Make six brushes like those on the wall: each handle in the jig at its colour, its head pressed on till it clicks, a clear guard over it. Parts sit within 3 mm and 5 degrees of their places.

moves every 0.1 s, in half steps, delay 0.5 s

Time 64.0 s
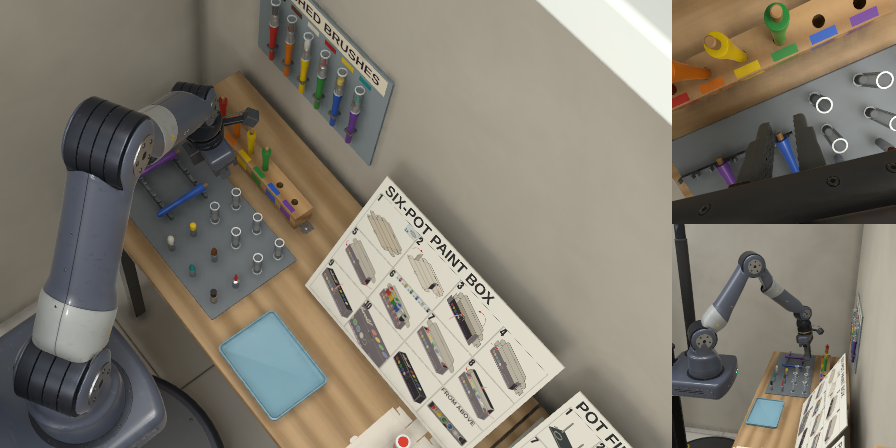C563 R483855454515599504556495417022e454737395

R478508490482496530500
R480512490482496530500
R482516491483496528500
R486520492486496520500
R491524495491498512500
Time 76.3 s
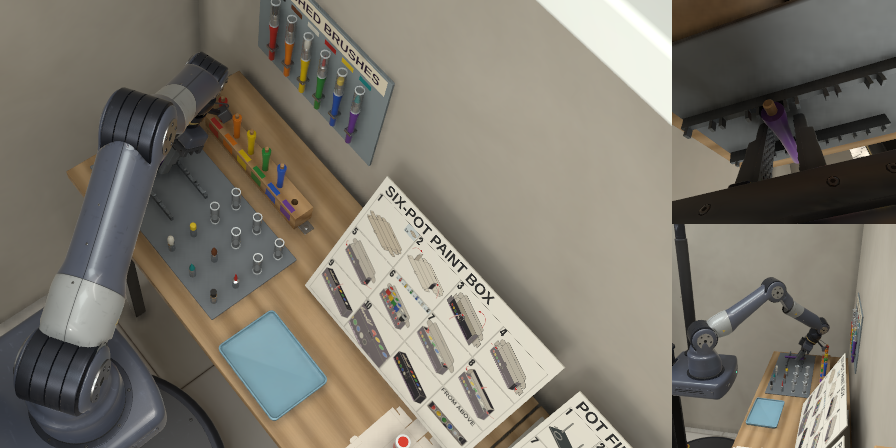C563 R453873464462587468564500424019e457767420

R503444497501500498500
R510422495502502494500
R525418490506506485500
R538426485509510478500
R547446484513512473500
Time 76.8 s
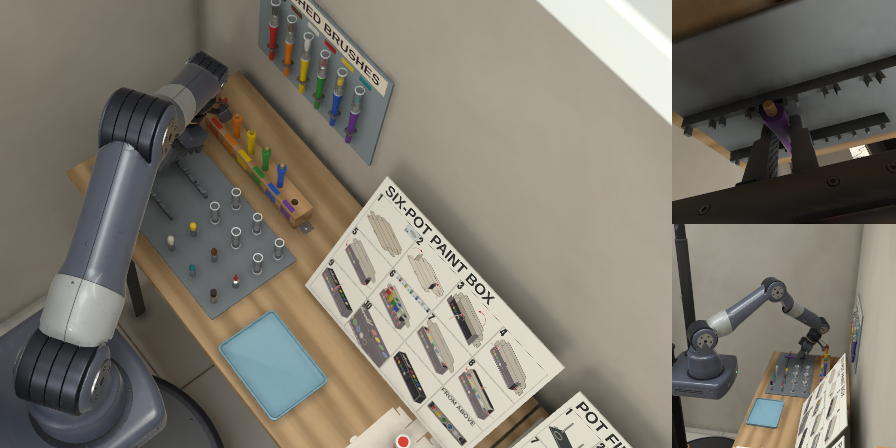C563 R452872464462587468564500424014e457767420

R551470483513512471500
R554484482512512468500
R557490481513514466500
R557492481514514469500
R555492480514512469500
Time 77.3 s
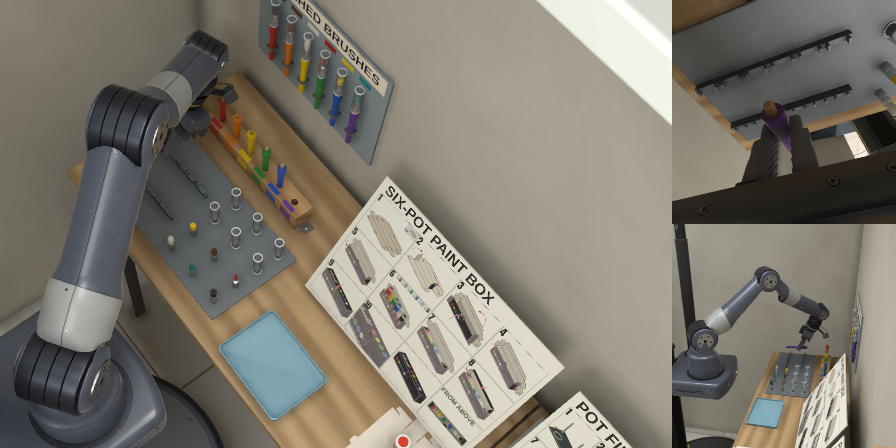C563 R458853462470591473561497421014e455753411

R555492480512514468500
R555492480513514466500
R557492481515514467500
R555490480514514469500
R555490480512512468500
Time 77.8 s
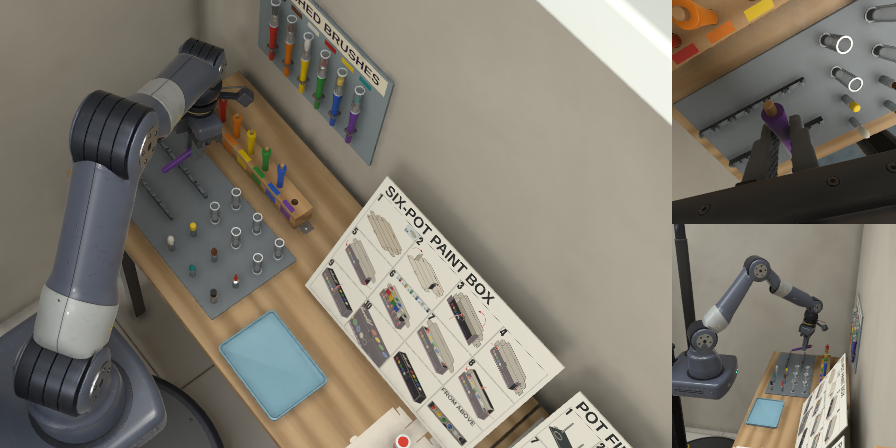C563 R472849458495599487549491413014e454741400

R557490479512512468500
R555488478514514469500
R555488478515514467500
R555488478513514466500
R553486480512514468500
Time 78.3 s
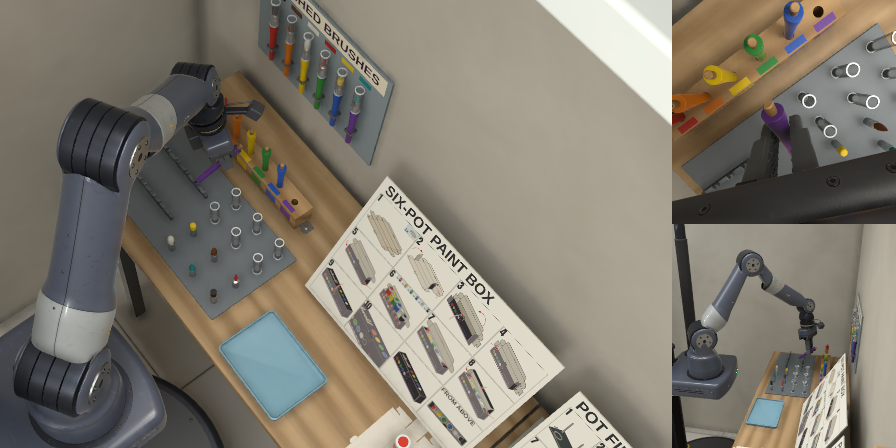C563 R488847453524597498534490406014e452735393

R548486482513512471500
R543488482512510475500
R534492485508508479500
R523494492505506487500
R510496495503504493500
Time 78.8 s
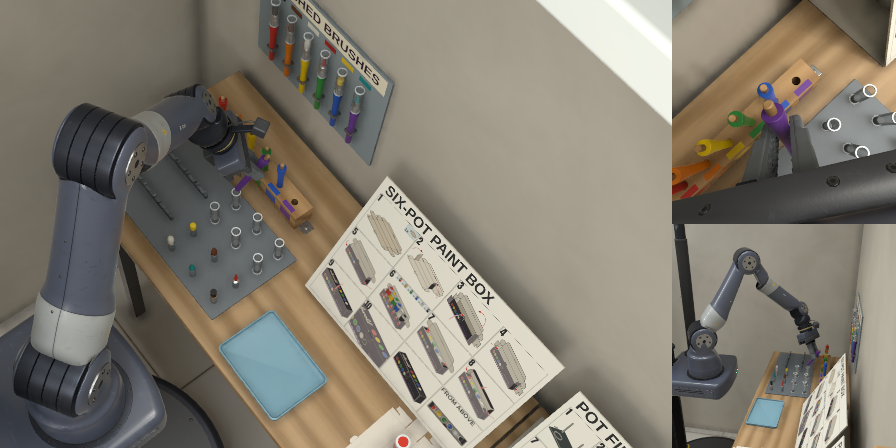C563 R503844448552585505520494402014e452733390

hold
hold
R505500498501500496500
R514502497502500490500
R524506499502500479500
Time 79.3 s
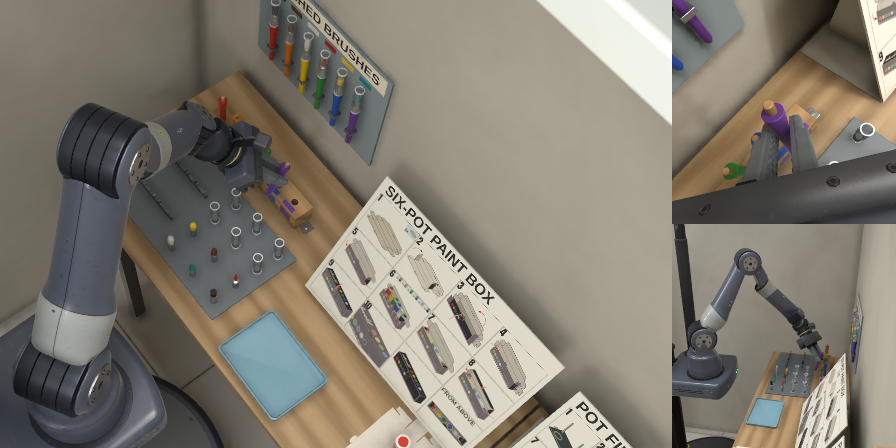C563 R513842444569572507510499401014e453734390

R530508501503500471500
R529514503503500471500
R525520501503500475500
R515524499501500485500
R507524498500498494500
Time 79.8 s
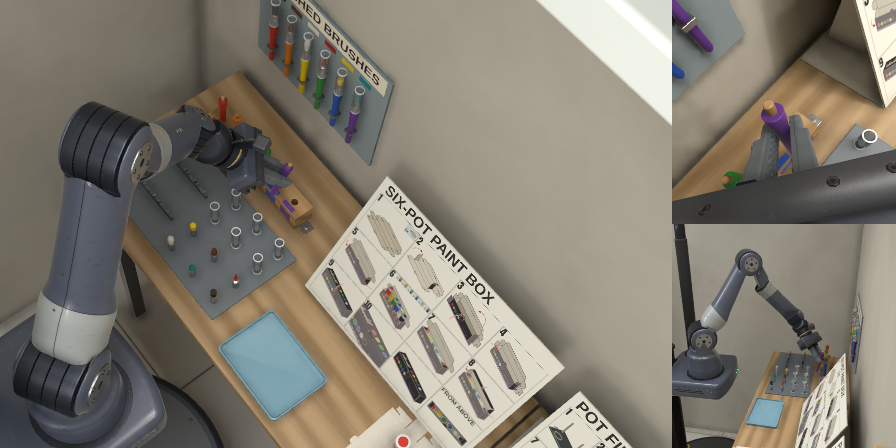C563 R515842444572569507510500400014e453735392

R503522497
R501522496
R499528497
R499532497
R499532497
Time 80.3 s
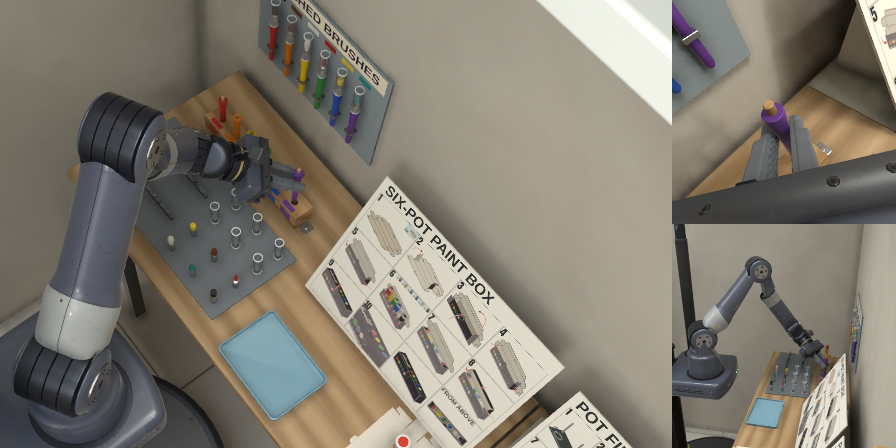C563 R521847445586551508509499400014e456743401

R501526498
R501516498
hold
hold
R499500497500502500510
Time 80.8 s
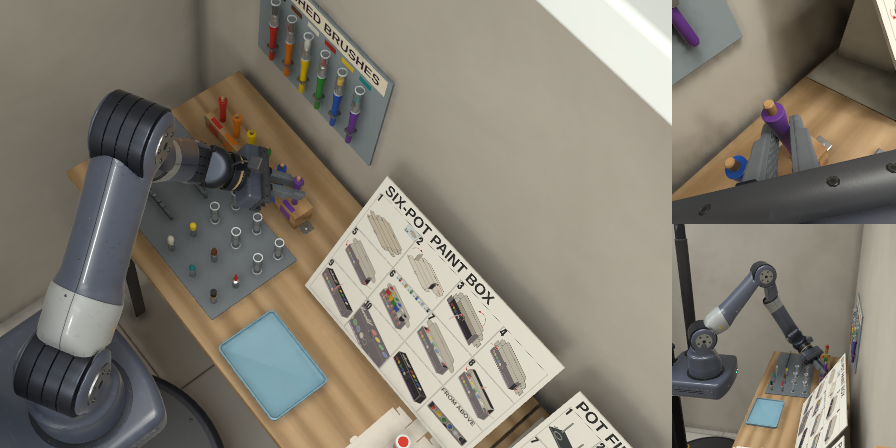C563 R521855445586551508510499401014e458748406

R499500497500502500508
hold
hold
R499496497
R489490496
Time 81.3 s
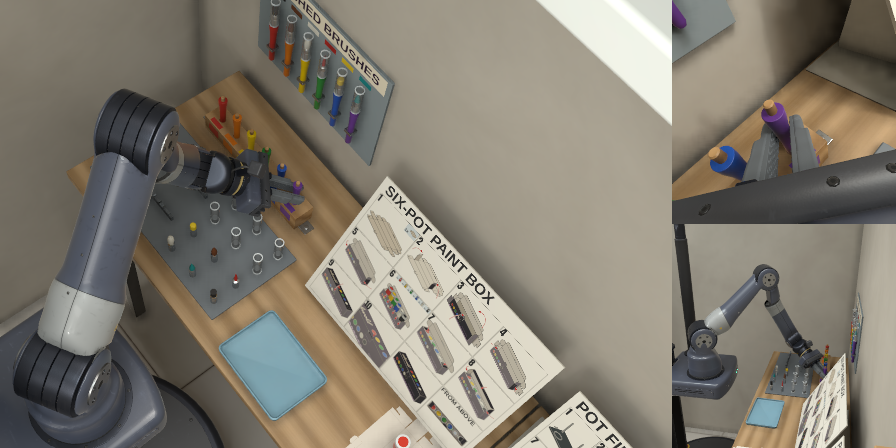C563 R522858445586550508510499401014e459751408

R474484494501498503504
R457478488501498509500
R448474480498500516500
R455480472496500526500
R467492468495500535500
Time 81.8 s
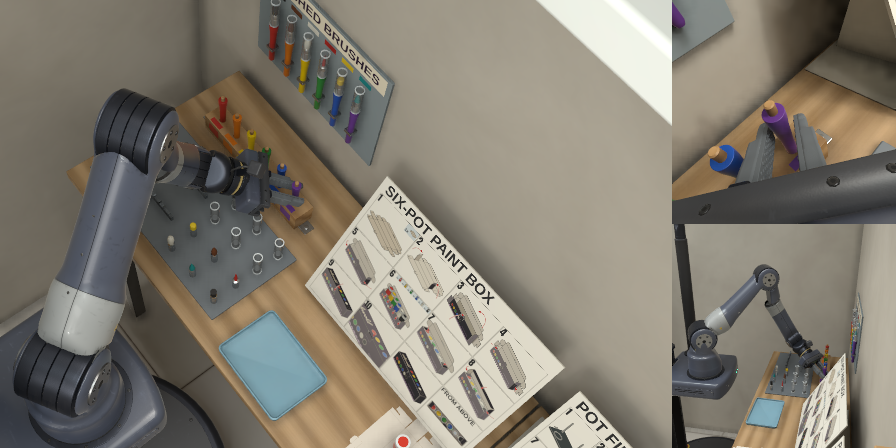C563 R521859445586550508509499400022e459751408

R477500465496500539500
R479502466496500539500
R479502464496498537500
R478500462495496536500
R475500458494494538500
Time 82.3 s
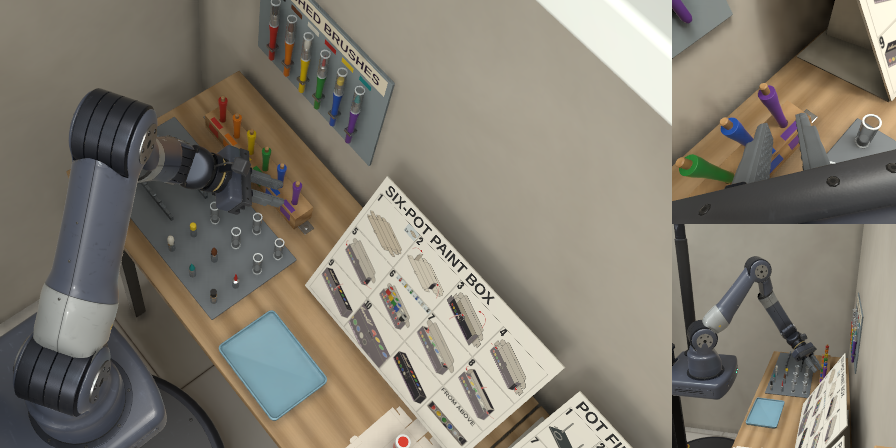C563 R511853441579560508511499401026e453742401

R473502458494492538500
R472502457493490536500
R469504452491486535500
R466504448492482533500
R467504447492478531500
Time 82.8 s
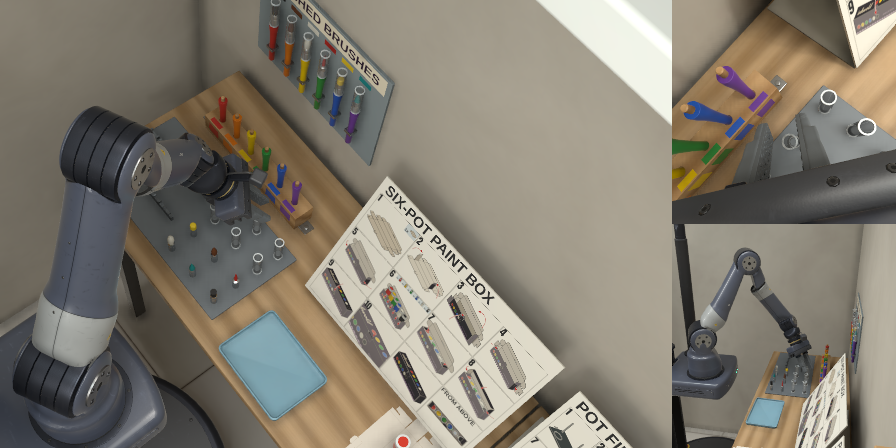C563 R504854432554584506512499401026e455732387

R466506444494474528500
R467506440493472523500
R468508438493468519500
R471508442495466513500
R474508449496468509500
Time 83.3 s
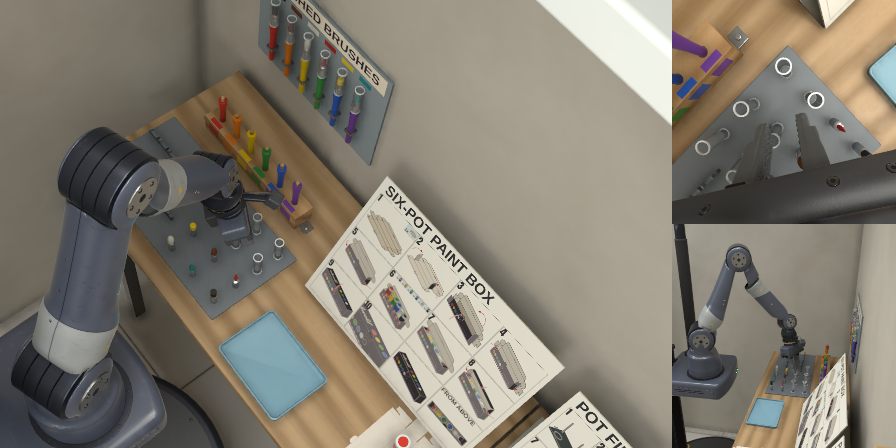C563 R496854419523597504523498403026e457728377

R480508458498472506500
R486506469499478502500
R492504477500486500500
R495502485499492502500
R497502492
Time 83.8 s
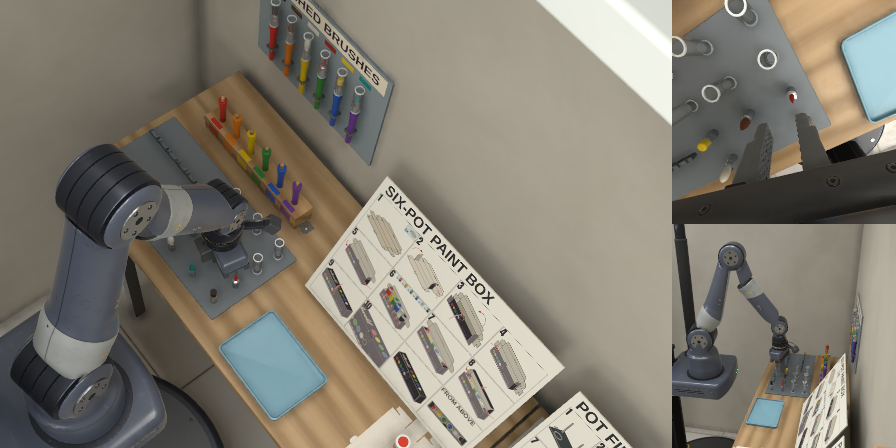C563 R488856404503600501549500413026e458725369

R499500497498498499500
hold
hold
hold
hold
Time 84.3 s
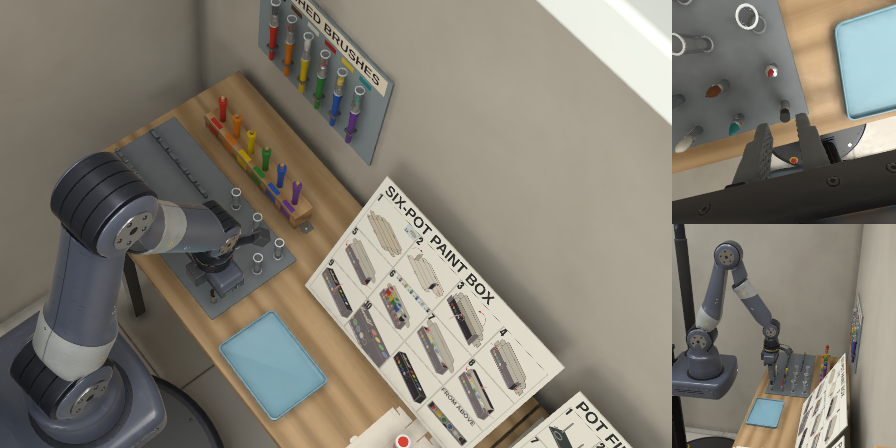C563 R484858396499600501564501423026e457724367

hold
R500500500
hold
R500500500
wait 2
R501510498
R501522498
R500538500
R498550499
R499550497
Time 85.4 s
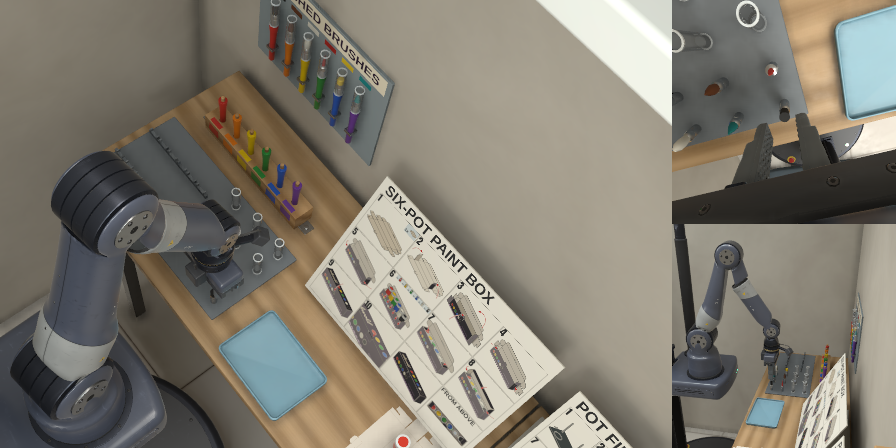C563 R484858396500600500565500424026e457725367

R499540497
R501528498
R500518500
hold
hold
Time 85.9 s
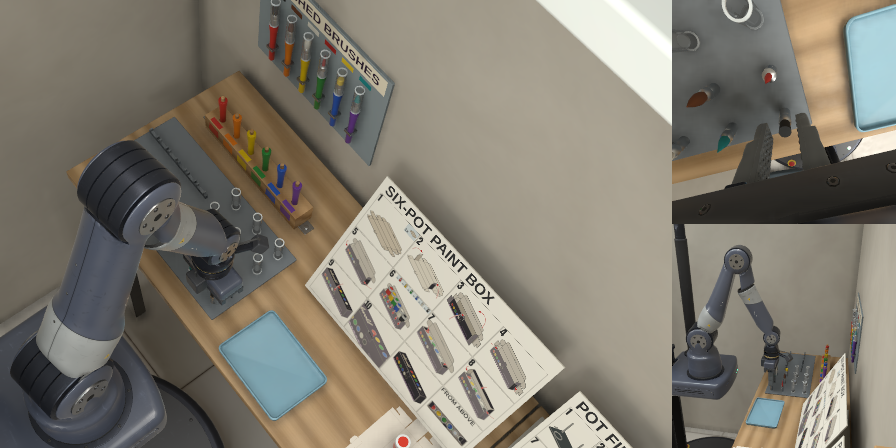C563 R484867396500600499565500424026e463728374

hold
R499500497502500501474
hold
hold
hold
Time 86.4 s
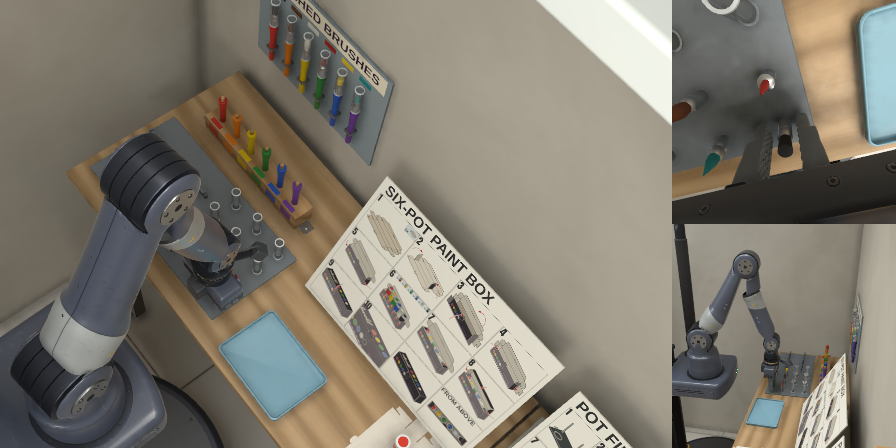C563 R484873396500600500565500424026e468733379

hold
hold
R500492500
R501478498
R501454503
R500428506
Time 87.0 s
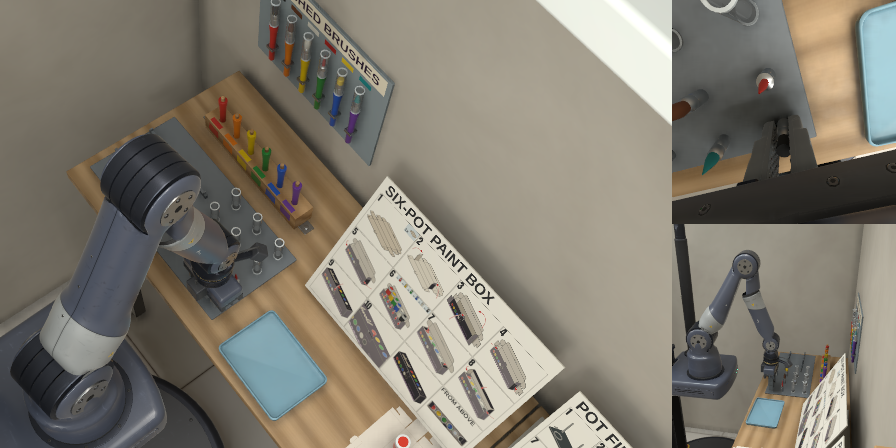C563 R483873396499600500565501424012e468733379

R499418525
R500422551
R498438577
R497460593
R499476604500500500500
R498482606
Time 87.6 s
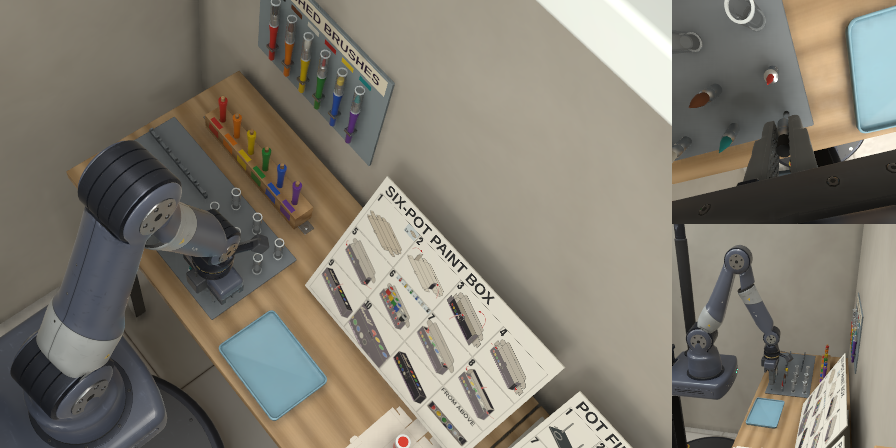C563 R484863397499600500565501424012e461727372

R499482604
R499480604
R499480604
R497480604
R497480602
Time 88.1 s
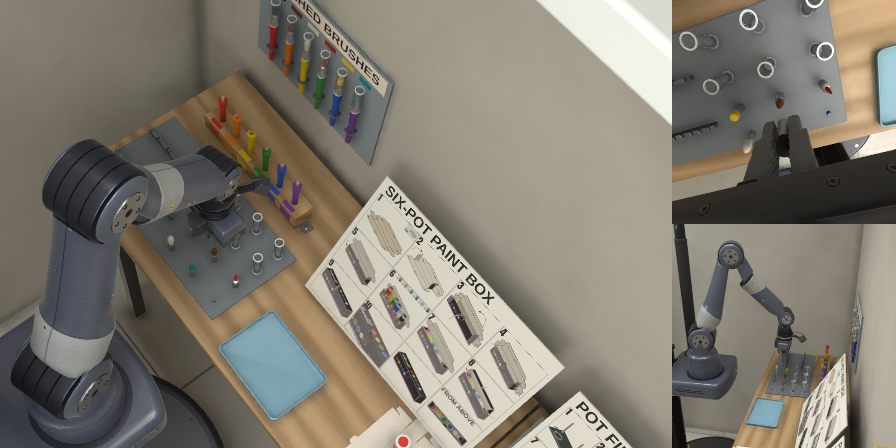C563 R483849418500600500565500424012e454726373

R497480602
R497480602
R499480603
R499482598
R499482592
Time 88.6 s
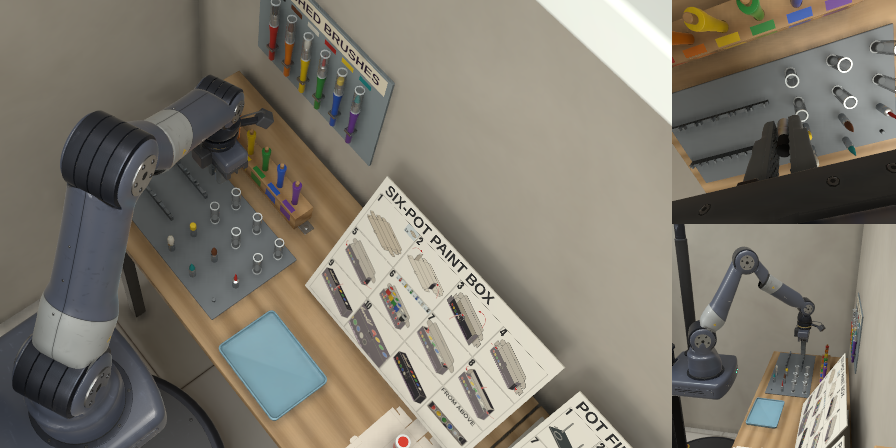C563 R483844448500600500565500424012e455733387

R498484572
R499488547
R500492523
R501496509
R501498503
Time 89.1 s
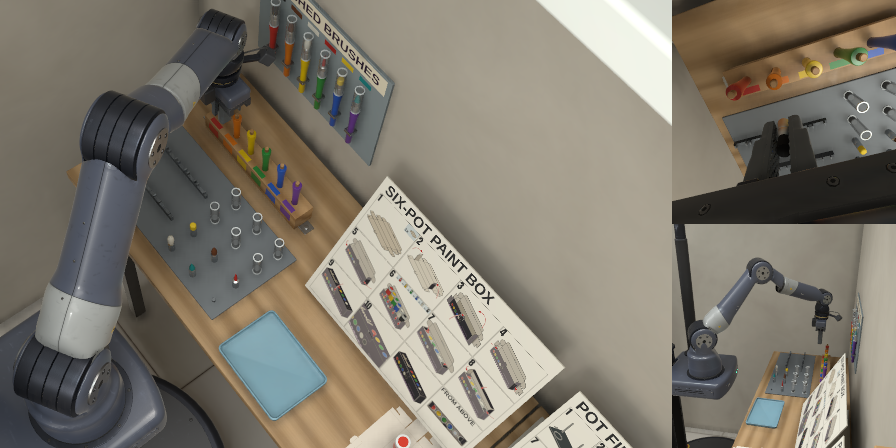C563 R483839476500600499565500424012e457746404

hold
hold
hold
hold
hold
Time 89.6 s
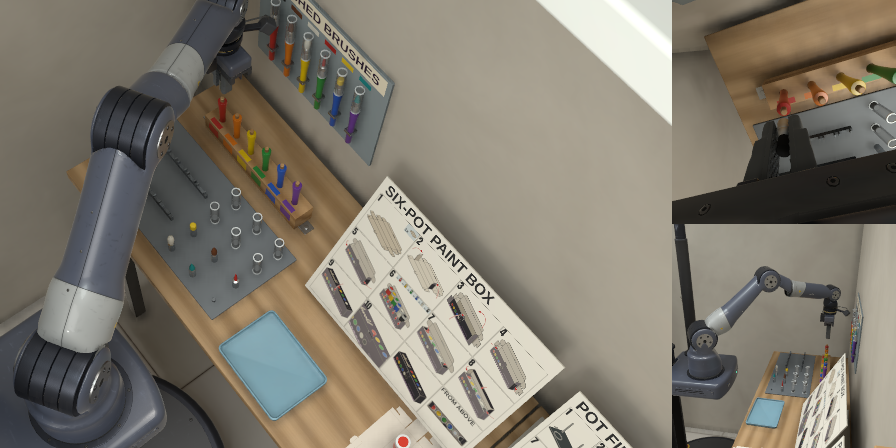C563 R483837489500600500565500424012e457754411

R500496496
hold
hold
hold
hold
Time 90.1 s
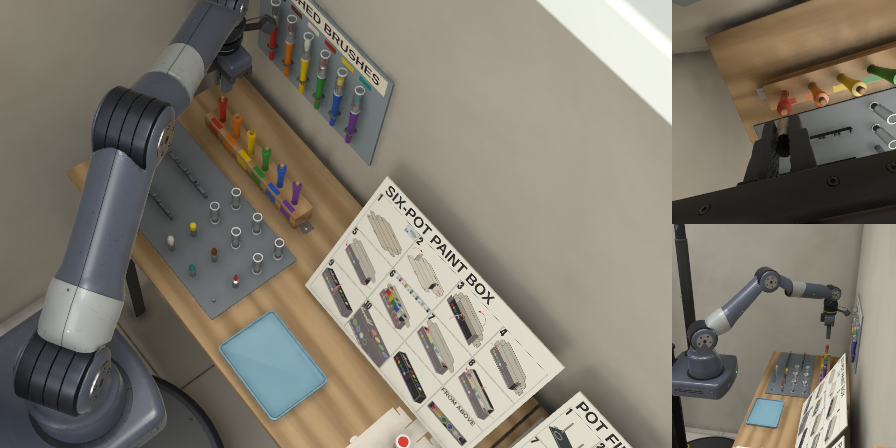C563 R483837489500600500565500424012e457754412

R499508497
R499520497
R497528497
R498530495
R500526496
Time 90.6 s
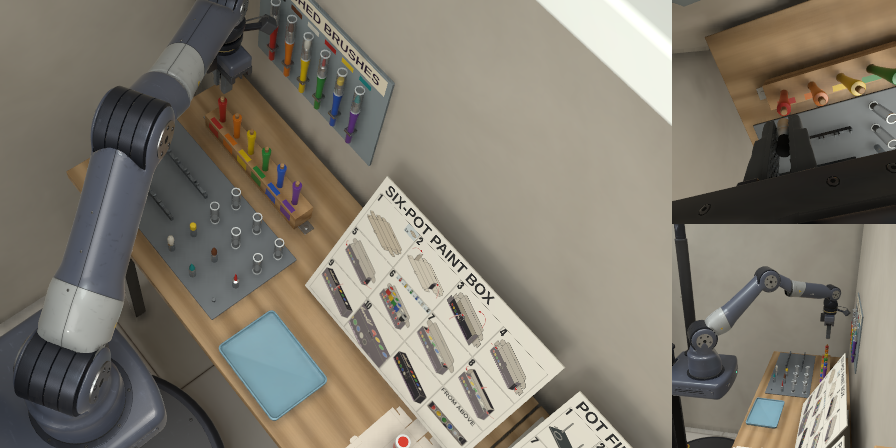C563 R483837489500600500565500424012e457754411

R501518498
R501514498
R500514496
R500514496
R499516497
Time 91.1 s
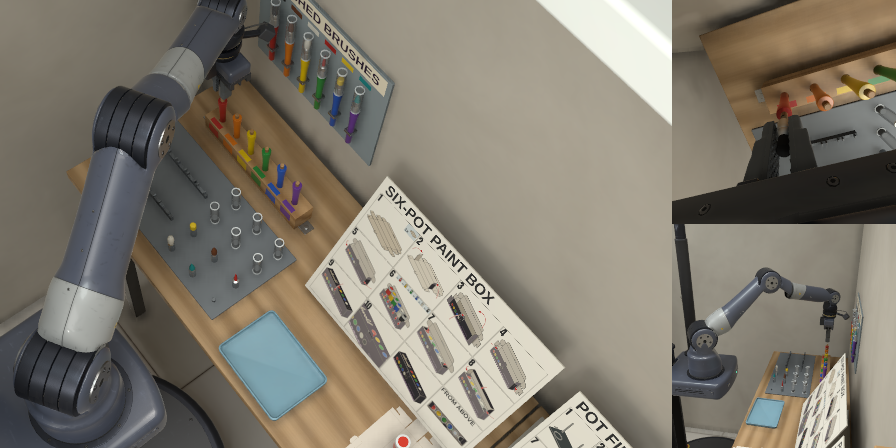C563 R482842489500600500565500424012e457756413

R501516498
hold
R500508496
hold
hold
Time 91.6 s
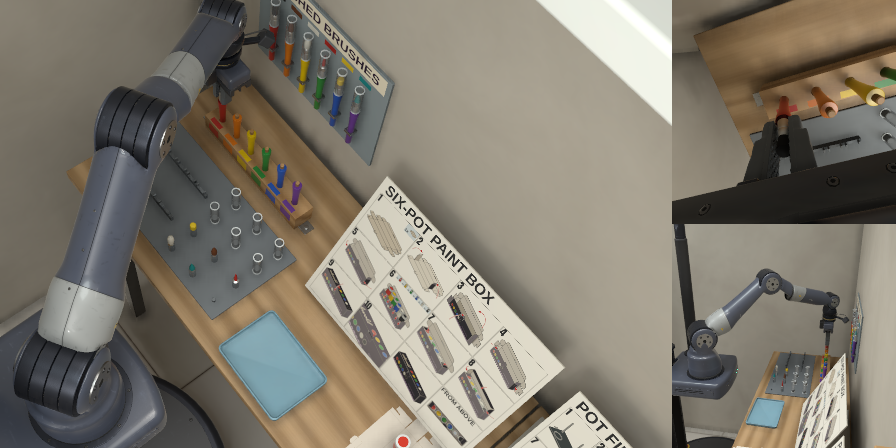C563 R482846489500600500565500424012e458757413

R499502497
R499498497500500500514
R499496497
R501496496500500500500
R501496496
R500496496
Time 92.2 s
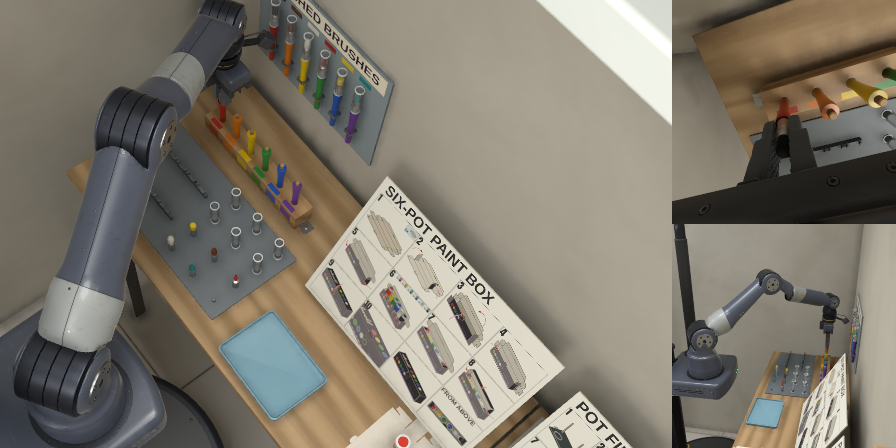C563 R482847489500600500565500424012e458757414

R489494489
R479494477
R474496449
R476500424
R489506406
